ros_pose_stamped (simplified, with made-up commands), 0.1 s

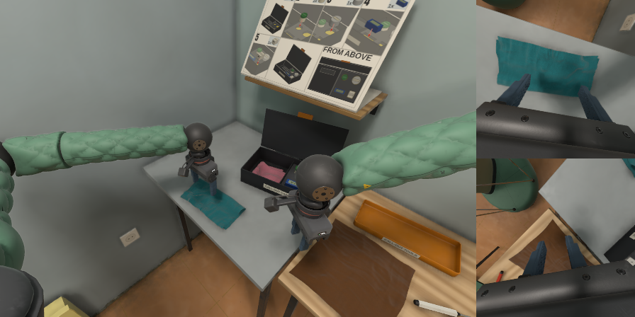R 480 -5 172, 0 0 -100, 82 57 0, 35. L 625 342 92, 1 0 -100, 38 93 1, 86. Base. Head 20 39. Camera 143 33 675, 72 27 -63, 35 -94 0
right_pose: {position: {x: 0.4797, y: -0.0045, z: 0.1719}, orientation: {x: 0.463, y: 0.886, z: 0.001, w: 0.000}}
right_gripper: {position: 0.0348}
left_pose: {position: {x: 0.6247, y: 0.3421, z: 0.0916}, orientation: {x: 0.192, y: 0.981, z: 0.003, w: 0.003}}
left_gripper: {position: 0.0855}
base: {forward: 0.0000, left: 0.0000, turn_left: 0.000}
head: {pan: 0.355, tilt: 0.679}

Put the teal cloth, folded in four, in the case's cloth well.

right_pose: {position: {x: 0.4794, y: -0.0047, z: 0.1720}, orientation: {x: 0.463, y: 0.886, z: 0.001, w: 0.000}}
left_pose: {position: {x: 0.6236, y: 0.3391, z: 0.0924}, orientation: {x: 0.167, y: 0.986, z: 0.002, w: 0.001}}
head: {pan: 0.356, tilt: 0.676}
